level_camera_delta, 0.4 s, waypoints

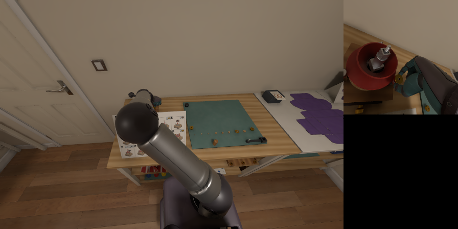R -128 601 576, 0 100 1, 30 0 95, 13, tips 16 27 124, 15 65 125, 7 45 69, -10 41 62, -22 41 56. Base. Camera 759, 0 76 65, 100 0 0

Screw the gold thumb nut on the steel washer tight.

R500499500500500500502t487500500i512500500m500500500r500500500l501500500
